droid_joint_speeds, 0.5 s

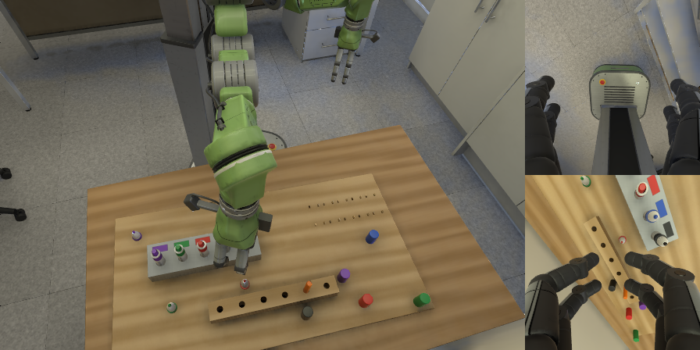R joints 70 31 65 25 113 151 -45, 262 -729 233, -2 -13 -99, -2 99 -13, 28, tips 18 -22 146, 18 22 146, -18 22 147, -18 -22 146. L joints -24 -40 87 68 114 155 -132, 384 59 79, 0 0 -100, 0 -100 0, 126, tips 18 74 147, 18 -74 147, -18 -74 147, -18 74 147. Torso joints 664. Base. Camera 354 -933 831, -13 53 -84, 96 26 2

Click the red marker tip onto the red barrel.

[0.01, 0.04, -0.09, -0.37, 0.33, -0.26, -1.54, 0.78, 0.000, 0.000, 0.000, 0.000, 0.000, 0.000, 0.000, 0.000, 0.000, 0.000, 0.000, 0.000, 0.00, 0.02, -0.04, 0.03, -0.03, 0.04, -0.03, 0.00, 0.000, 0.000, 0.000, 0.000, 0.000, 0.000, 0.000, 0.000, 0.000, 0.000, 0.000, 0.000, 0.002, 0.000, 0.000, 0.000]
